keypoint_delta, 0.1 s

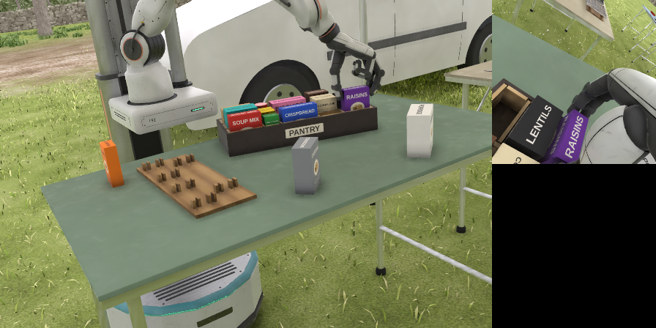R 294 365 1530, -1 100 0, 98 1 22, 77, tips 22 17 177, 33 115 178, 9 116 178, -14 60 80, -31 59 73. Base. Camera 491, -4 34 94, 99 12 0

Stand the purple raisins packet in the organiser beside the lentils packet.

R500512500516500503487500497t500517498i499491499m499492499r500500500l501500500 B500500500
